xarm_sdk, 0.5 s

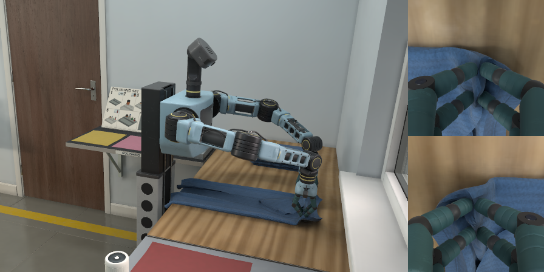R 563 -94 50, 1 0 -100, -100 0 -1, 0, tips 19 -10 129, 19 6 128, -19 7 129, -19 -7 129. L 564 118 51, 0 0 -100, 100 0 0, 0, tips 18 11 129, 19 -6 128, -19 -9 129, -19 8 129. Base. Camera 543 -1550 779, -26 92 -30, 96 28 5
right.set_servo_cartesian([562.9, -93.8, 50.3, -179.7, -0.2, -90.3])
right.set_gripper_position(1)
right.move_thumb(18.6, -10.3, 129.3)
right.move_index(18.6, 6.0, 128.5)
right.move_middle(-18.6, 7.0, 128.8)
right.move_ring(-18.6, -6.6, 129.1)
left.set_servo_cartesian([564.5, 118.3, 51.2, 179.8, -0.1, 90.1])
left.set_gripper_position(0)
left.move_thumb(18.3, 10.5, 128.8)
left.move_index(18.6, -5.6, 128.0)
left.move_middle(-18.6, -8.6, 128.9)
left.move_ring(-18.6, 8.2, 128.9)
base.move(0.0, 0.0, 0.0)

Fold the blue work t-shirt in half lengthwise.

right.set_servo_cartesian([521.6, -93.7, 101.4, -179.9, -0.1, -90.2])
right.set_gripper_position(0)
right.move_thumb(18.7, 9.7, 118.3)
right.move_index(18.6, -21.5, 110.5)
right.move_middle(-18.6, -20.7, 109.9)
right.move_ring(-18.6, 21.7, 110.1)
left.set_servo_cartesian([522.6, 117.8, 101.5, 180.1, -0.1, 90.1])
left.move_thumb(18.2, -8.3, 118.8)
left.move_index(18.6, 20.3, 110.1)
left.move_middle(-18.6, 20.4, 109.9)
left.move_ring(-18.6, -20.6, 110.0)
base.move(-0.1, 0.1, 0.0)
